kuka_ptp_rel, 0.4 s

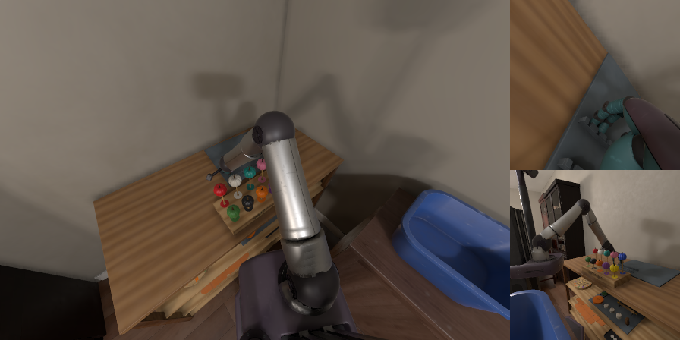R joints -10 53 17 92 -104 19 83, 626 202 26, 12 -23 -97, 89 45 0, 62, tips 17 5 124, 24 82 125, 6 82 125, -10 42 56, -22 42 51. Torso joints 639. Base. Head -8 50. Camera 18 144 760, 63 -9 -77, -14 -99 0

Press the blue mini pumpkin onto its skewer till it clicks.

PTP_REL {A1 2.32, A2 -0.49, A3 0.69, A4 1.39, A5 -4.15, A6 -1.09, A7 1.80}
GRIP(47.1)
SET_thumb({thumb_x -1.2, thumb_y 0.7, thumb_z 0.6})
